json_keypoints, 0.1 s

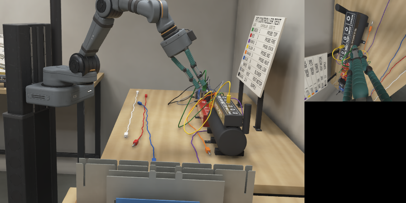R 737 -116 1094, 54 16 -83, -17 -94 -29, 17. Base. Camera 1033 -1457 1347, -33 92 -23, 94 34 3
{"arm": {"points": [671.8, -135.2, 1193.6, 739.6, -98.9, 1099.7, 733.5, -133.3, 1089.2]}, "base": [0.0, 0.0, 0.000]}

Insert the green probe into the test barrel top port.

{"arm": {"points": [714.7, -117.9, 1203.8, 783.7, -88.5, 1109.6, 780.0, -107.1, 1103.2]}}
